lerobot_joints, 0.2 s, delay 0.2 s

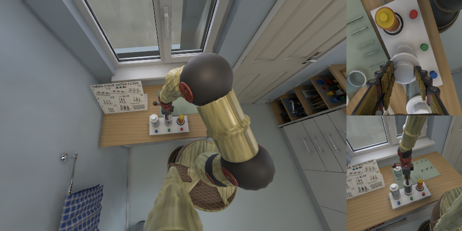R joints -45 9 43 105 0 23 137, 342 313 217, 0 0 -100, -100 3 0, 40. Torso joints 400. Camera 31 207 1065, 35 7 -93, 20 -98 0
{"j1.pos": -45.1, "j2.pos": 8.6, "j3.pos": 42.7, "j4.pos": 105.3, "j5.pos": 0.0, "j6.pos": 23.0, "j7.pos": 137.0, "grip.pos": 30, "t1.pos": 400.3}

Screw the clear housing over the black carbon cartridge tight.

{"j1.pos": -45.2, "j2.pos": 8.9, "j3.pos": 42.7, "j4.pos": 105.1, "j5.pos": 0.0, "j6.pos": 23.1, "j7.pos": 162.1, "grip.pos": 43, "t1.pos": 400.3}
